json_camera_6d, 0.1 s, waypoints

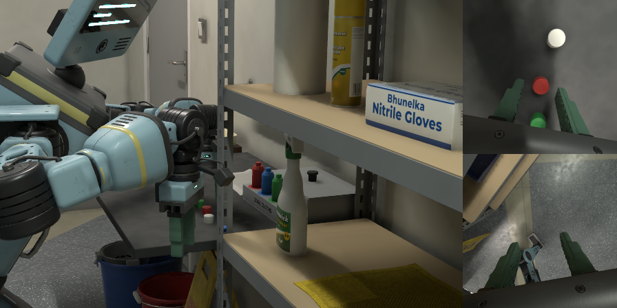R -86 159 1286, 0 98 22, -25 21 -95, 55. L -63 112 1904, 4 100 0, -98 4 -18, 44. Base. Camera 576, 1 -98 -22
{"right": {"position": [-0.086, 0.159, 1.286], "rotation": [0.969, 0.054, -0.241, -0.247, 0.210, -0.946], "gripper": 0.055}, "left": {"position": [-0.063, 0.112, 1.904], "rotation": [0.183, -0.008, -0.983, -0.982, 0.037, -0.184], "gripper": 0.044}, "base": [0.000, 0.000, 0.000]}

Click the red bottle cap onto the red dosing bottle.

{"right": {"position": [-0.085, 0.159, 1.287], "rotation": [0.969, 0.054, -0.241, -0.247, 0.210, -0.946], "gripper": 0.055}, "left": {"position": [-0.064, 0.124, 1.906], "rotation": [0.185, -0.018, -0.983, -0.982, 0.035, -0.185], "gripper": 0.044}, "base": [0.000, 0.000, 0.000]}
